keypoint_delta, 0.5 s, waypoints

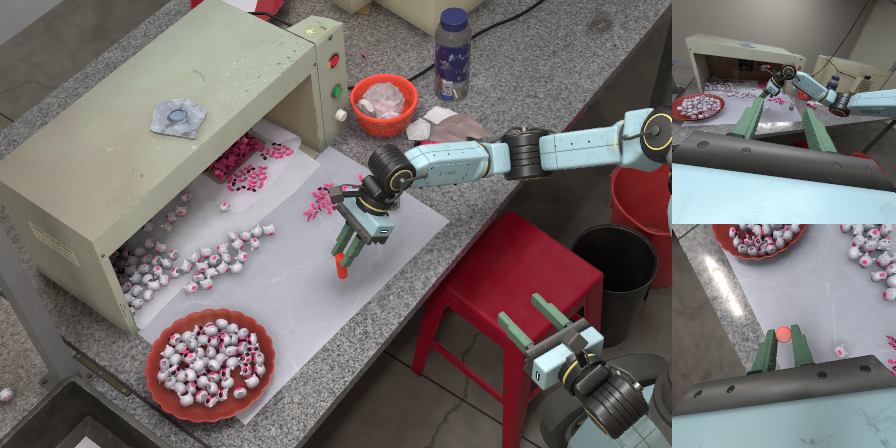R -85 1490 1129, -48 82 -31, -53 0 84, 21. L 204 1269 839, -52 8 85, 85 4 52, 55. Camera 1610, -5 78 63, 100 7 0

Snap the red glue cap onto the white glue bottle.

R588483483527499483520499461 L432670593514502502509506509
